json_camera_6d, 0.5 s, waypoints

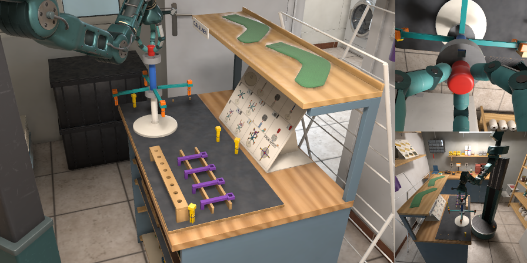R -170 -309 1483, -1 86 51, -10 50 -86, 25, tips 0 -21 152, 18 10 152, -18 10 152. Base. Camera 834, 1 -86 -51
{"arm": {"position": [-0.170, -0.309, 1.483], "rotation": [0.995, 0.057, -0.080, -0.097, 0.504, -0.858], "gripper": 0.025, "thumb": [0.000, -0.021, 0.152], "index": [0.018, 0.010, 0.152], "middle": [-0.018, 0.010, 0.152]}, "base": [0.000, 0.000, 0.000]}

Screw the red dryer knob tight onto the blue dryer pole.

{"arm": {"position": [-0.169, -0.308, 1.483], "rotation": [0.896, -0.226, 0.383, 0.444, 0.455, -0.771], "gripper": 0.030, "thumb": [0.000, -0.024, 0.152], "index": [0.020, 0.012, 0.152], "middle": [-0.019, 0.011, 0.152]}, "base": [0.000, 0.000, 0.000]}
